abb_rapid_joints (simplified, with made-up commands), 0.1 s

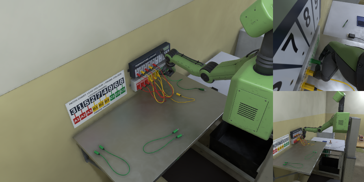R joints 47 15 43 -71 102, 698 -339 72, 47 37 -80, -12 -87 -48, 9, tips 18 30 106, 18 64 108, 7 44 74, -10 40 66. Torso joints 858. Base. Camera -63 693 1030, 54 -54 -65, -75 -65 -8
MoveAbsJ [46.6,14.9,43.5,-71.3,102.3], v10, fine, tool0;
g_MoveTo 9.5;
Set_thumb [17.7,29.6,106.2];
Set_index [17.6,64.4,107.7];
Set_middle [6.7,43.7,73.5];
Set_ring [-9.9,39.9,65.8];
Set_torso [858.1];
Set_base [0.0,0.0,0.0];

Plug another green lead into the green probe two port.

MoveAbsJ [44.7,15.6,48.6,-74.8,102.7], v300, fine, tool0;
Set_thumb [17.8,29.5,106.3];
Set_index [17.2,64.2,107.5];
Set_middle [6.6,43.7,73.0];
Set_ring [-9.9,39.8,66.0];
Set_base [0.1,0.0,0.0];
